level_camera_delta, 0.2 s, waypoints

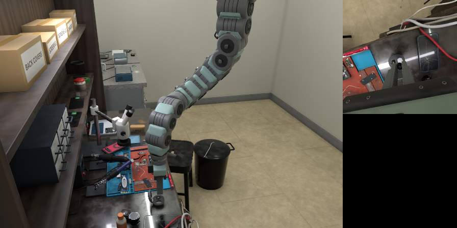R -49 772 855, 0 100 0, 11 0 -99, 13. Base. Camera 856, 0 44 90, 100 0 0

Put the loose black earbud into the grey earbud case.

R500504500500500500498
